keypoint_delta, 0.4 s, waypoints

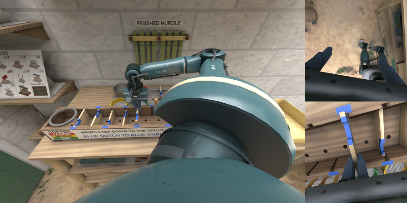R -78 420 410, 0 100 1, -100 0 -3, 7. L -435 78 -191, 0 100 0, 51 0 86, 110. Base. Head -59 42. Camera 544, 0 67 74, 100 0 0

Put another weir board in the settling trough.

R501557500493499500507499501 L500500500 B500500500
